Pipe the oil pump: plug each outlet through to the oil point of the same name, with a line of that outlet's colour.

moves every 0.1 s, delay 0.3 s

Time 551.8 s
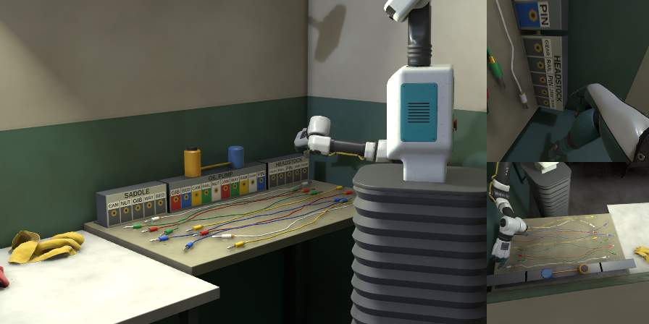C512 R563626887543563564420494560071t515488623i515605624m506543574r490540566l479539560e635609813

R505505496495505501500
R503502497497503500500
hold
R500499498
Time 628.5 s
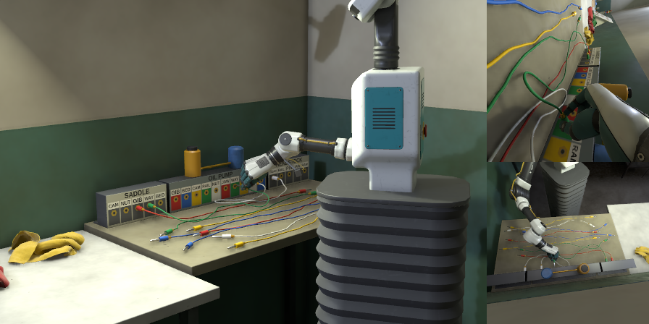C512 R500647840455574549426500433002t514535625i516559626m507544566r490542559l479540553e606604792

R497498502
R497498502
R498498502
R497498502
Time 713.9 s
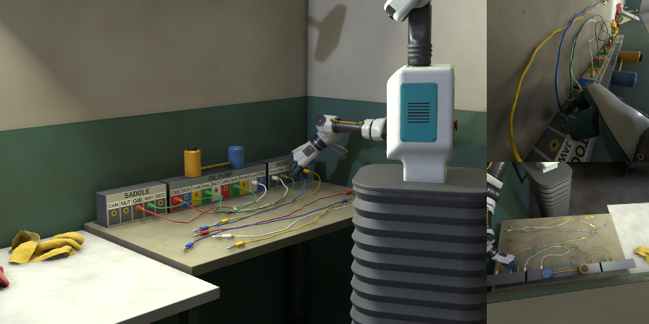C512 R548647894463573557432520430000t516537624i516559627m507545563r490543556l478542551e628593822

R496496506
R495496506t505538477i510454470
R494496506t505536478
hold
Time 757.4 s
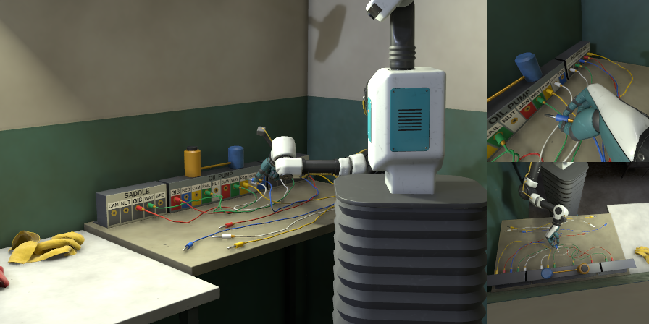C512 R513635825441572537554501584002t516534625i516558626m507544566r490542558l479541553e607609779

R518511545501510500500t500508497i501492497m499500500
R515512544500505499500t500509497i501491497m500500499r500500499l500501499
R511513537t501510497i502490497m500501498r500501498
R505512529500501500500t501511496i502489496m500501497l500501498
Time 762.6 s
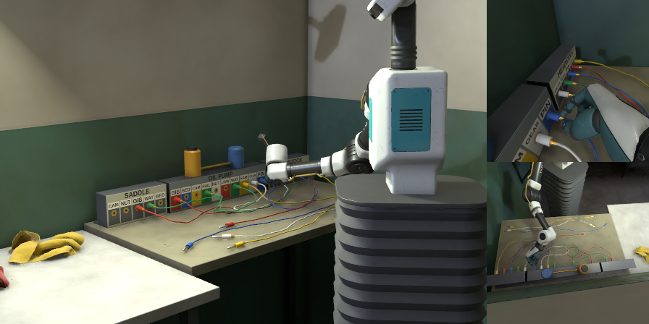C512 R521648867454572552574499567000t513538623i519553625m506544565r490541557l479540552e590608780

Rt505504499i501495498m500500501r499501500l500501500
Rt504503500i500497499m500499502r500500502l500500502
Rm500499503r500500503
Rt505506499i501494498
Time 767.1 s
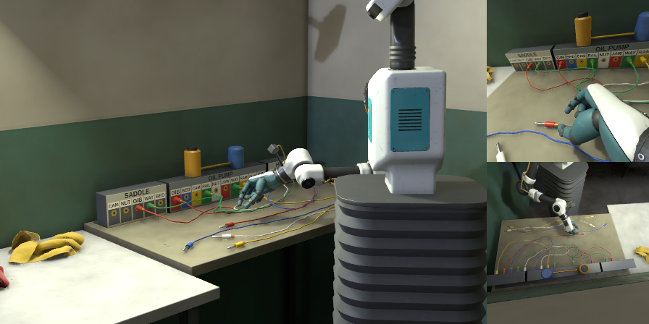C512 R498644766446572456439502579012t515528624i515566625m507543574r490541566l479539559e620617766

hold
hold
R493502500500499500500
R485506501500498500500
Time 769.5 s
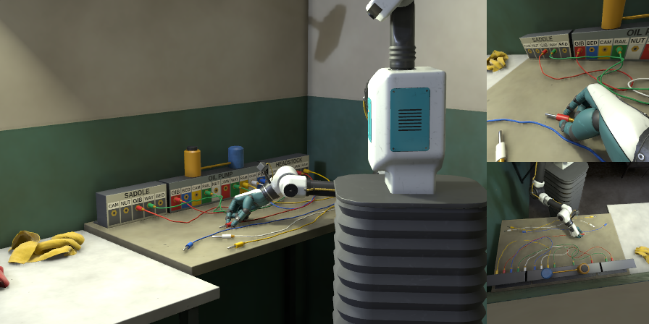C512 R488657763451572451431503573001t516535624i516559625m507543571r490540563l479540557e609626755

R501490500500503500500m500500497r500500497l500500498
R501483503500506499500t500507498i501493498m500500497l500500498
R502479507500509499500t500504499i500496499m500500497r500501498
R504477512499513499500i501496499m500501499
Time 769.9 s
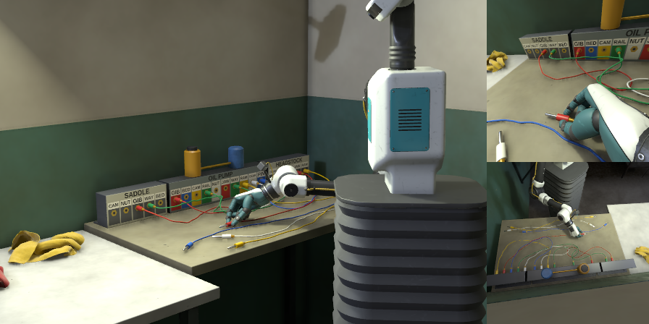C512 R488656763450572452433503574001t516535624i516559625m507544568r490540560l479541554e609626755

R506478517498517499500r500501500
R506481521498518499500t501505498i501494498l500500501
R506484523498519499500m500500501
R505488524498519499500t501507498
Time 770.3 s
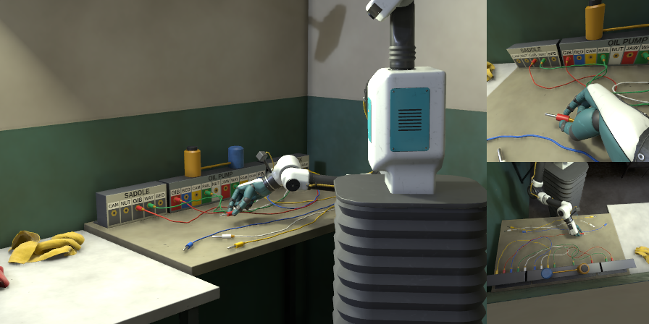C512 R490647769443572460448505585002t515535624i516560625m507544565r490541558l479540553e610624758

R505489525499518499500t501508498i501493498m500500499r500501499l500501499
R505491526499518499500t501507498i501494498
R505492526498519499500t501505499i501496499
R505494527498519500500m499500501r500500501l501499501
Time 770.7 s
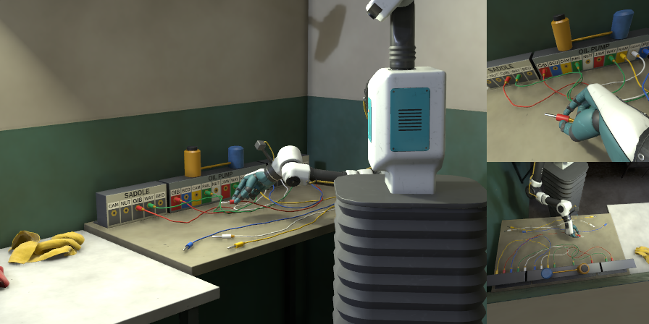C512 R492642780435572475473508596002t516535624i516559625m507544566r490542558l478541553e609622762

R505495527498518500500
R504496527498518500500i500495499
R503497528498519500500
R503499528498519500500
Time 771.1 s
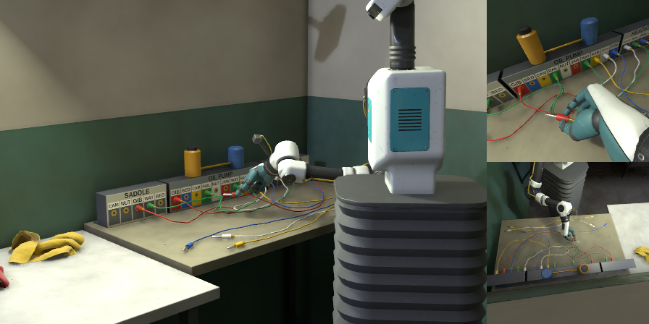C512 R494639793430571491499511599002t516535624i516560625m506545566r490542558l479541553e606620766

R503500528498518500500
R502501528498518500500
R501501529498519500500
R500503529498519500500
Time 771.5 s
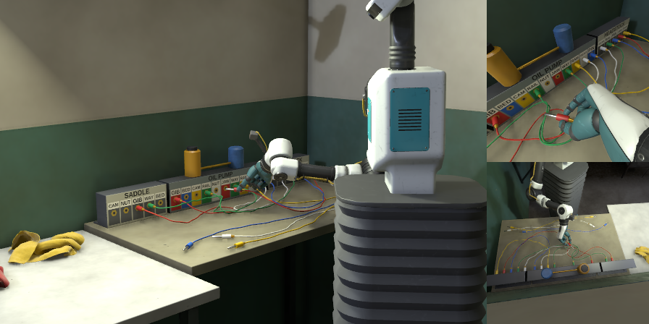C512 R496639804430571506523514596002t516535624i516560626m506545566r490542559l479540553e602620767

R499505528499518501500
R497507528499518501500
R495508527499518501500
R493509522499516501500i501494498
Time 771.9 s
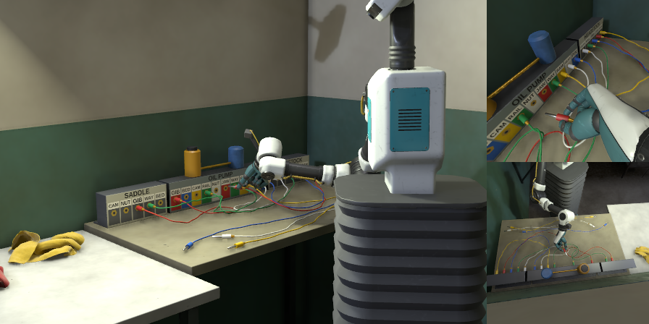C512 R496641818434571523548518586002t516535624i516560626m506545566r490542559l479540553e593620767

R493508517499513501500t500506498i501493498
R494506511499509501500t500507498i501492498m500500499r499500499l500501499
R496504507500505500500t500505499i501495499
R498502502m501500500
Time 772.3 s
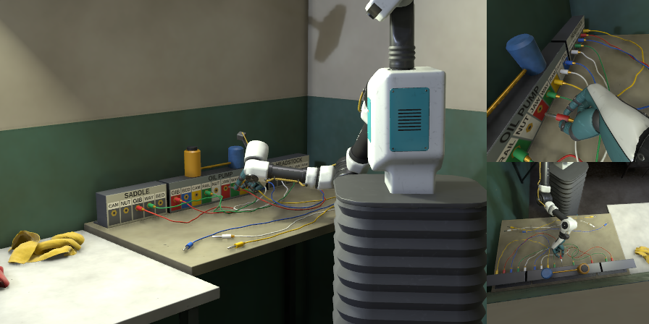C512 R494646830440571538569520570002t516535624i516559625m506545566r490542559l479540553e578620763

R500499500500501500500i501495498m500500501r500500501l500500501
R501498499
hold
hold
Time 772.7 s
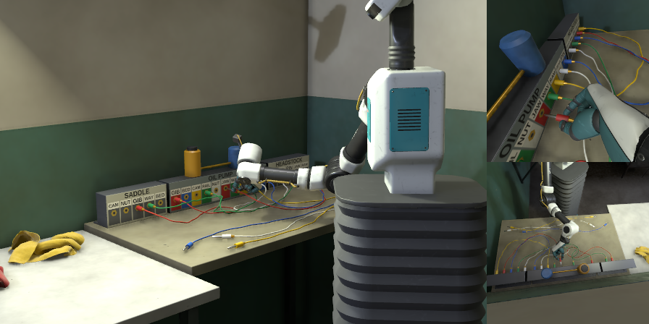C512 R492647832442571540572520567002t515535625i516560626m507544565r490542558l478541553e574619762

R499498500
R498497501500501500500
R498497501
R498497502
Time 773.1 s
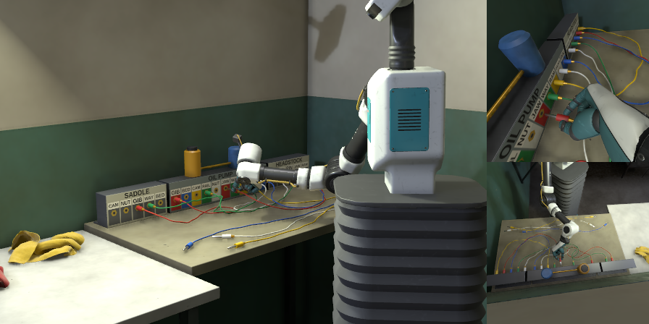C512 R492647833442571541572521566002t515535625i516559625m506545566r490542559l478541554e573619762

R497498503
R497498503
R498498502
R498497502500500500500
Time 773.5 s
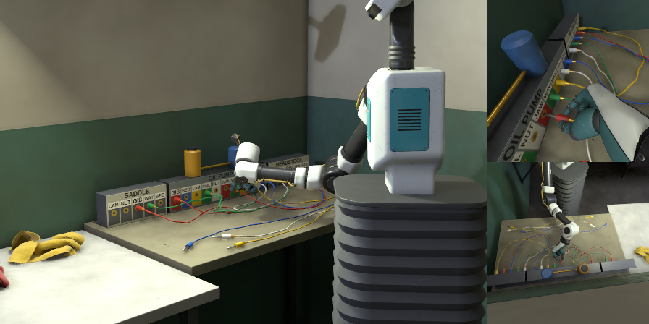C512 R491647834443571541573521565002t515535625i516559625m506545566r490542559l478541554e571618762

hold
hold
hold
Rt502505498i500496499m500500501l501499500
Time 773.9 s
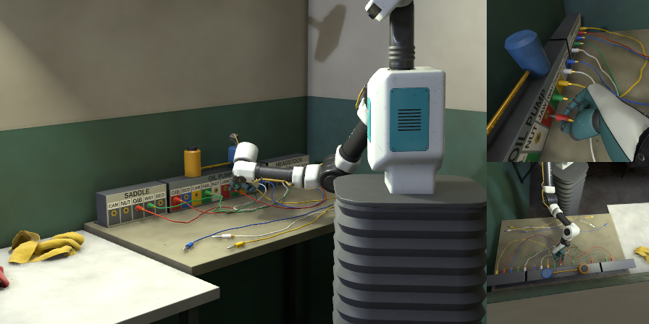C512 R490647835443571541573521565002t515535625i516559625m506545566r490542559l478541554e569618762

Rt502507497i501494498
R499498500t503514495i502487496
R497498502t502520492i503480492m500500499r500500499l500501499
R496498503i503480492m500500497r500501498l500501498
R495498504
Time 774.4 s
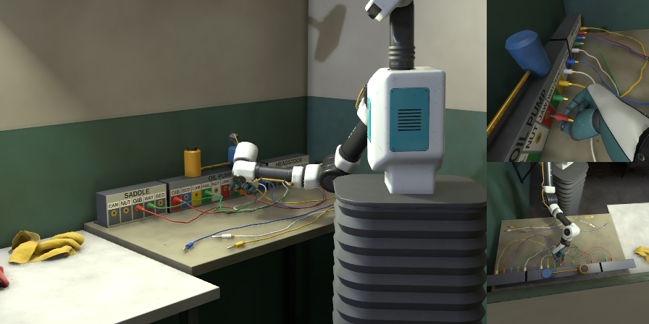C512 R490647835443571541573521565002t516535624i516560625m506544567r490542559l479540554e569618762

R495498504500500500500m500500497r500501498l500501498
R496498502t502514495i503485494m500500499
R499498500t501505499i501495499m500500501r500499500l500500501
R502498498t500499500i500501500r500500501
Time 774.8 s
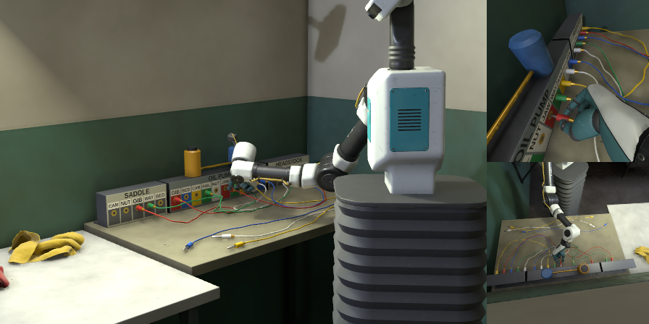C512 R488647837443571541573521565000t516536624i516559625m506545564r490543557l478541552e566616762

R508499492501499501500t500498500i499502500r500500501
R513501487
R513501488
Rt499499500i501495500m500499509r500498508l501498507
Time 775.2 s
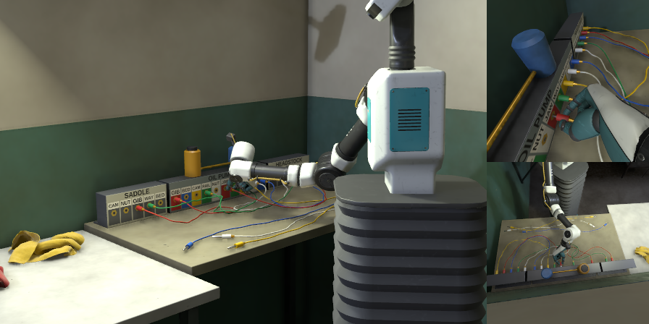C512 R487647837443571541573521565002t516535624i516561626m506544565r490542558l478541552e567617762

Rt500514496i502485495m500499508r500498507l501498506
Rt499502501i501496500m500500508r500498507l501498506
R499498500t499501501i500500501m500500503
R499498501t500502499i500497499m500500501l501500500
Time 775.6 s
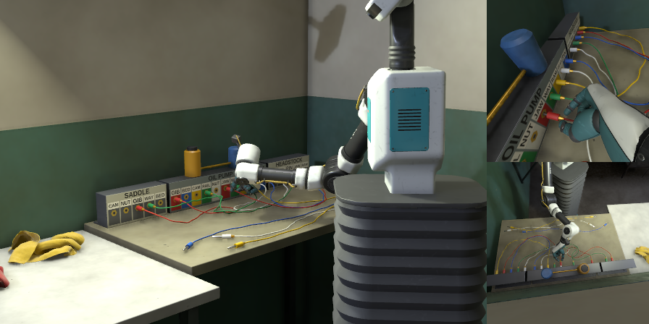C512 R491648834442571541572521566002t516534624i516559625m506543569r490541561l478540556e572619762

Rt501505498i501493498m500500498r500500499l500501499
R499498501t501507498i501491497m500500497r500500497l500500498
R497498502t501508498i501491497m500500497l500500497
R495498502t502509498i502490497m500500497r500500497
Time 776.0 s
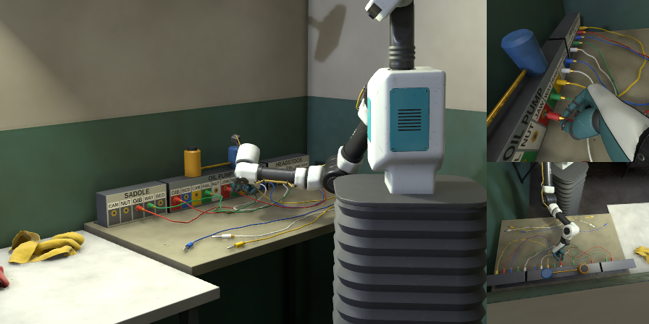C512 R491648834442571541572521566000t515537624i516555625m506543574r490540566l479539559e571619762

R494499503t502510497i502490496m500500497r500500497l501501497
R492499504i502489496m500500497r500500497
R491499506m500500497r500500497l501501498
R491500506t503508498i502490497m500500497r500500497l500500498
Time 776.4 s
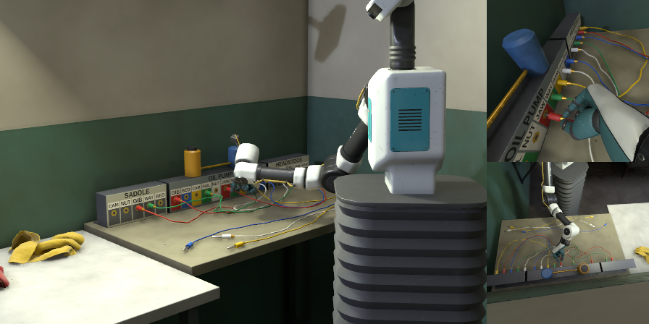C512 R490648835443571541572521566000t513538624i516554625m506544570r490540562l479539556e570618762

R491500505i502491497m500500497l500500498
R491500505t503506498i501492497m500500497r500501498l500500498
R491500505t503505499i501493498l500501498
R490500507t503503499i501495498m500501499l500501499
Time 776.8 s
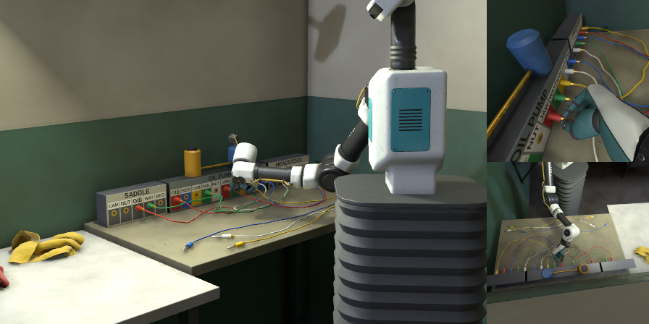C512 R488647837443571541573520566000t513538623i517554625m507544567r490540559l479540554e567617762

R490500506i501496499m500500501r499501500l500501501
Rt504503500m500500502r499501501l500500502
Rt504504499i501494498r500501502
Rt504506499i501493498r500500501
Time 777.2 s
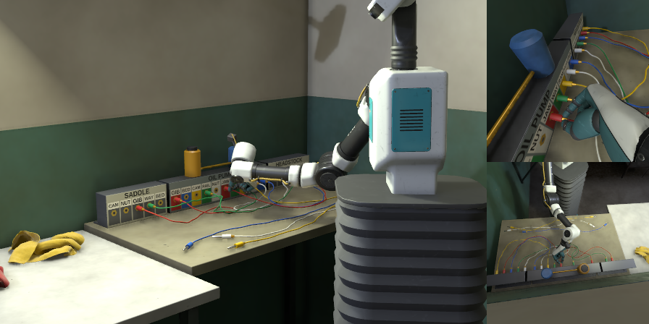C512 R488647837443571541573520565000t511538623i516554625m507544564r490541558l479541552e565616762

R492501504
R496500501r500500499
R501500498i501492498m500500499l501500499
R502501497501499501500r500501499
R501500497t503505499i501494498l500500499
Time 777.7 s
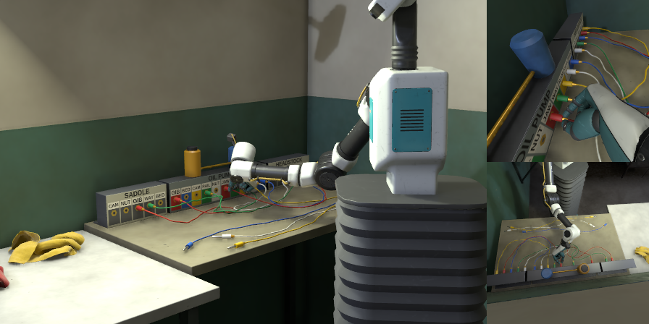C512 R488647837443571541573520565000t511538623i516555625m507544566r490541559l478541554e566616762

Rt502502499i500498499m500500501r500500501l500500501
R499500499t502495500i500506500m500498504r500499505l501498503
Rt502491500i499511500m500499507r500499504l501498506
Rt502490501i499512500l500499505
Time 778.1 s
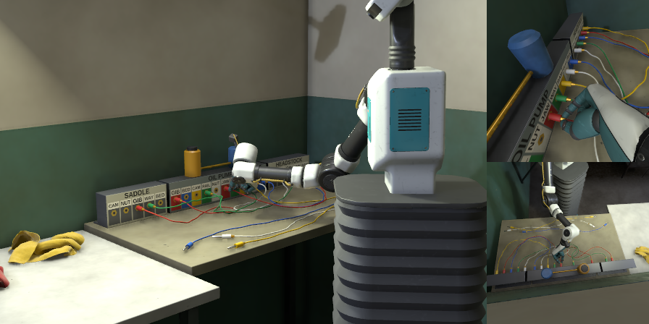C512 R489647837442570541572521566000t513537624i516554625m507544565r490542558l478541553e569617762

Rt500494501m500501504r500500502
Ri499503500m500500502r500500502l500500502
Rm500500502
Rr500500502
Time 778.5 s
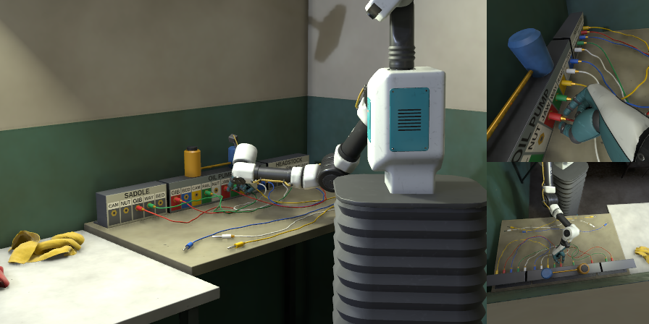C512 R488648837442570541572521566010t515529624i516564625m507543572r490541562l479539558e568617762

hold
hold
Rr500499501
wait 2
R504489494500498500500
R507481487500494500500
R508476479501488499500
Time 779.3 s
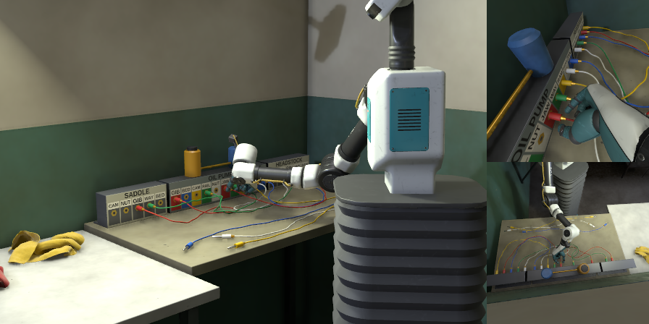C512 R488648837442570541572521566012t515528625i515566625m507543574r490540566l479539560e568617762

R507476472501484499500
R504478467501482499500
R500482465501481499500
R498486465502481499500
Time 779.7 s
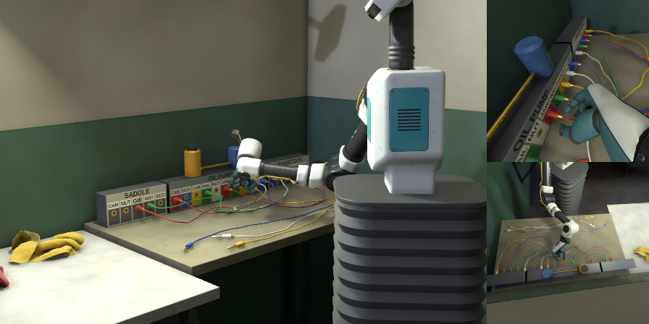C512 R491641830438571534563519575012t515528625i515566625m507543574r490540566l479539560e579619765

R497488465502481500500
R496490464501481500500
R495491463501481500500
R494493463502481500500
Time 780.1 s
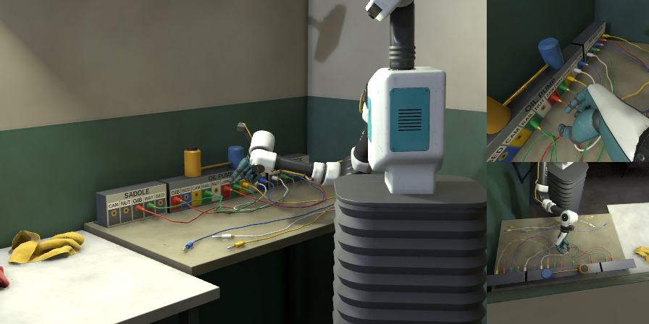C512 R490634815432571518541517590012t515528625i515566625m507543574r490540566l479539560e589620766

R493494463502481500500
R492495463502482500500
R492497463501482500500
R492497463501481500500
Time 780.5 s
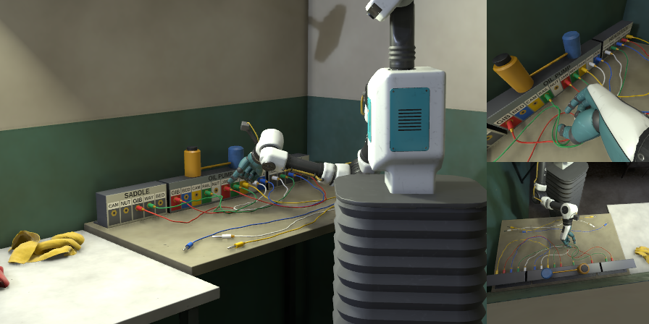C512 R488631799430571500515514598012t515528625i515566625m507543574r490540566l479539560e593623763

R492498462502481500500
R491499462502481500500
R490499461501481501500
R490500462501481501500
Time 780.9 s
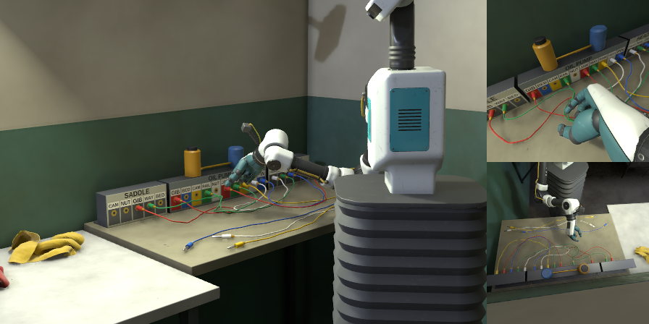C512 R484630783432571483488512598012t515528625i515566625m507543574r490540566l479539560e594626757

R490501462502482501500
R489502462502482501500
R489503461501481501500
R490504462501481501500
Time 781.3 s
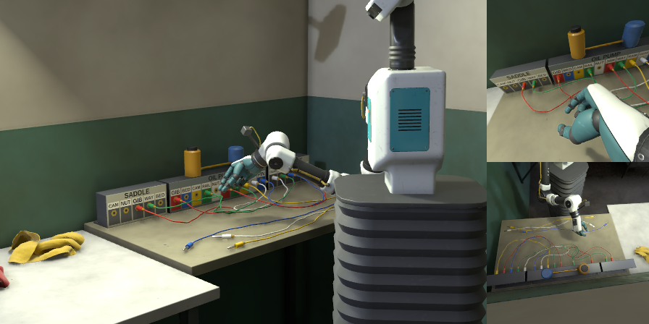C512 R481631766439572466461510592012t515528625i515566625m507543574r490540566l479539560e592630747

R490505462501481501500
R489506462501482501500
R489507462501482501500
R489508462501481501500
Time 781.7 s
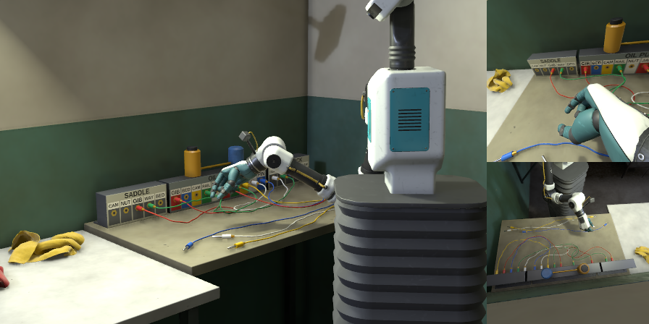C512 R476633749449572452437507578012t515528625i515566625m507543574r490540566l479539560e587633737

R489511461501481501500
R490513462501482502500
R491514464501482502500
R493513471501485502500
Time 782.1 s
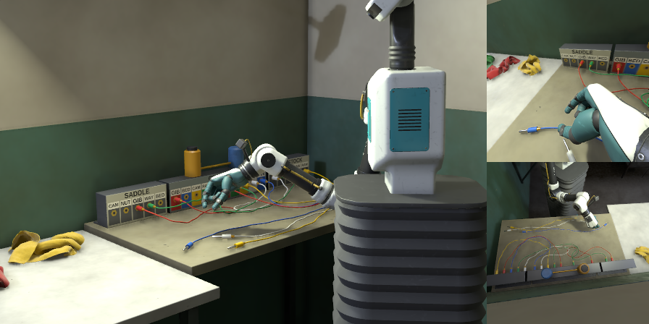C512 R472637735461572442421506560012t515528625i515566625m507543574r490540566l479539560e583634730

R495512479501489501500
R498507488500494500500
hold
hold
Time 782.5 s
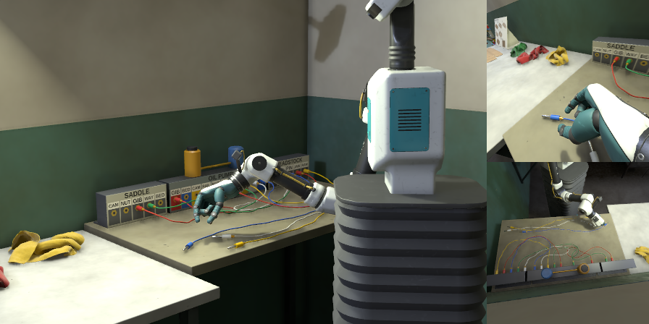C512 R469644719476572435407503537012t515528625i515566625m507543574r490540566l479539560e577633722

hold
hold
R500499499
R497500498
R491503495
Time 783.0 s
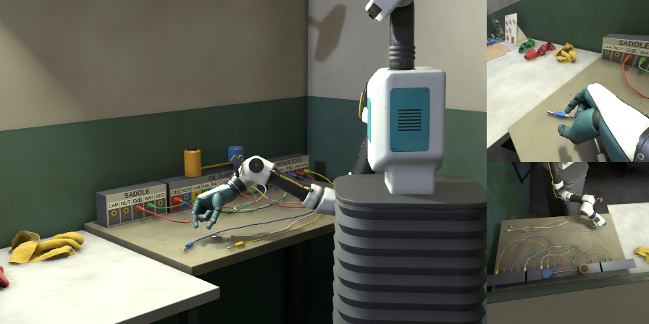C512 R468645717479572434406503533012t515528625i515566625m507543574r490540566l479539560e577633722

R486510493500501500500
R481518491500502500500
R483522492
R490520495
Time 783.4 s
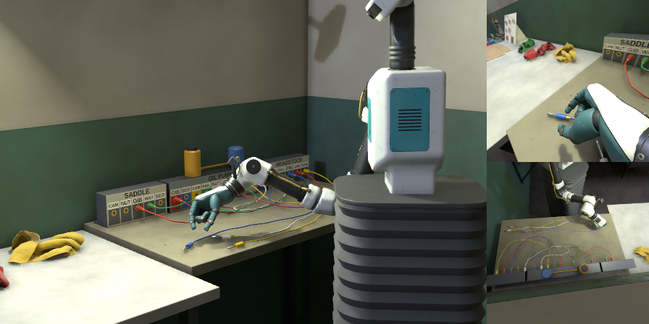C512 R465647716478572434406503534012t515528625i515566625m507543574r490540566l479539560e574632720

R497515497
R500510498
R501506499t500506499i500495500
hold
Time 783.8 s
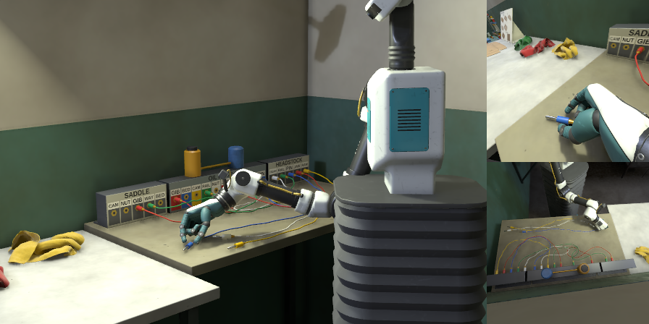C512 R460656714478572434406503535012t515528625i515566625m507543574r490540566l479539560e571632718

hold
Rt500504500i501494500
hold
R502501498t500503501i501494500
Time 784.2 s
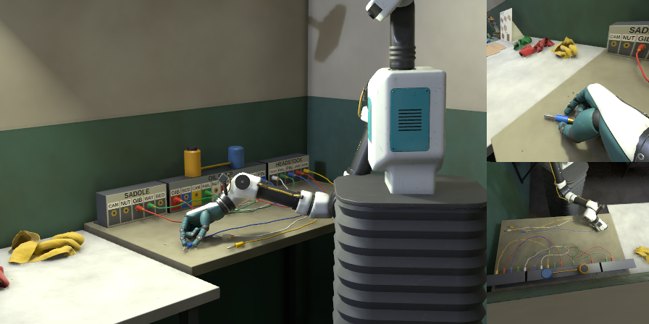C512 R459657714477572434406502535005t515533624i515563626m507543574r490540566l479539560e571632718

R502500498t500501500i500497499
Rt500505498i501493497m500500499r500500499l500500499
Rt500509496i501489496m500500497r500500497l501500497
R502499499t500511496i501489496
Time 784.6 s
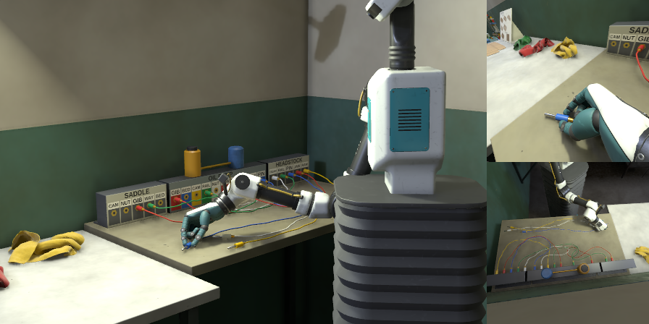C512 R459657714477572434406502535002t515534625i516560626m507543574r490540566l479539560e571632718

Rm500500497r500500497
Rt501509497i502491497m500500497r500500497l501500497
Rt500505499i501495499m500500497
R501496500501501500500t500504499i500496499m500500497r500500497
